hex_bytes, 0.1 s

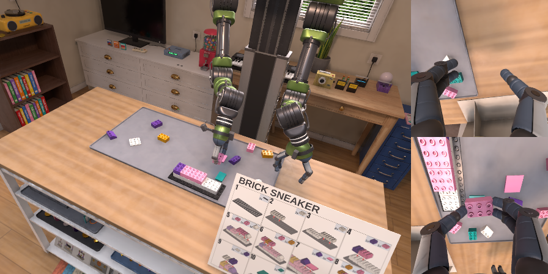R 105 692 771, 1 100 4, 36 -4 93, 41, tips 0 -29 144, 12 29 147, -12 29 146. L 368 685 690, -1 100 2, 76 2 -65, 77, tips 0 48 145, 12 -46 147, -12 -46 147. Base. Camera 1662, 5 61 79, 100 -8 0

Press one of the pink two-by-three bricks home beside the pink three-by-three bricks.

80372582F7FE800847C99800800800800800800800800800800800800800800800631800800800800800800800800800800800800
